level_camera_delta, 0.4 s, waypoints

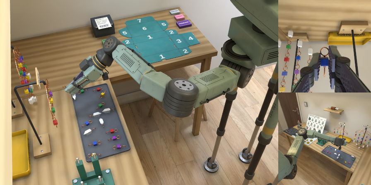R -309 807 845, -76 59 -25, 31 0 -95, 13. Base. Camera 983, -3 71 71, 100 4 0

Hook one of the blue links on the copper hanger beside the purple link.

R478462465485500545496 B500500500
